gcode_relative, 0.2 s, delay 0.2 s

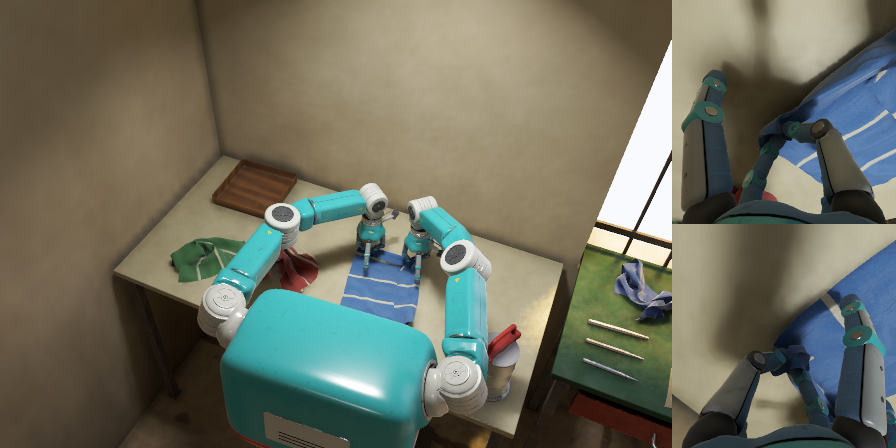R 595 -62 40, 0 -1 -100, -27 96 -1, 0, tips 0 -1 122, 75 0 122, 0 11 121, -75 0 122. L 592 85 38, 0 0 -100, 15 -99 0, 0, tips 0 7 121, 76 0 122, 0 -4 119, -75 0 122. Base. Camera -667 -269 1460, 66 24 -71, 35 -94 0

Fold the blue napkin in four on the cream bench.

T1 G91 G1 X-4.5 Y-2.8 Z12.3 A0.0 B0.1 C-0.5 S0.0
T2 G91 G1 X-3.7 Y-2.8 Z13.3 A0.0 B0.1 C-0.5 S0.0
